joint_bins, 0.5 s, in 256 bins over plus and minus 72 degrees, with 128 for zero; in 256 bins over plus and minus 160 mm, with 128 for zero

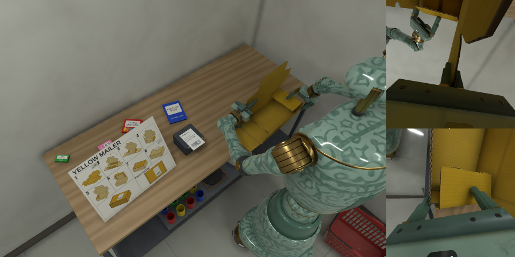R joints 24 53 -38 111 72 -75 114, 450 -260 869, 36 27 -89, 71 54 45, 97. L joints 28 6 -21 63 142 -75 -84, 515 -6 954, 22 -96 20, 97 22 1, 2. Torso joints 376. Base. Camera -220 761 2057, 52 -28 -80, -46 -89 1

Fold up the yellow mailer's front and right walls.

127 129 130 127 128 134 121 213 128 128 128 128 128 128 128 0 128 128 128 128
